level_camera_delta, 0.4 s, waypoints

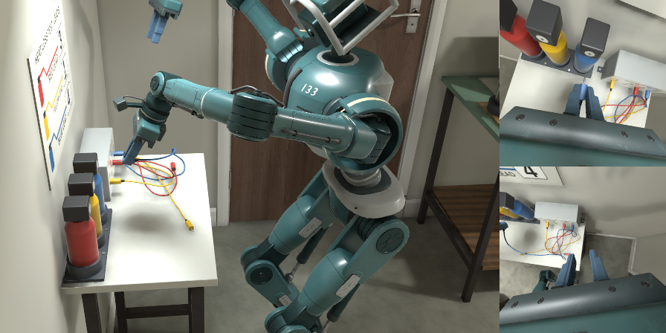R -246 606 1616, -35 92 -17, -44 0 90, 27. L -266 778 1254, -47 88 -7, -17 -1 98, 12. Base. Camera 966, 2 53 84, 100 -3 0

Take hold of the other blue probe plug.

R500500500 L483501504501505501488 B500500500
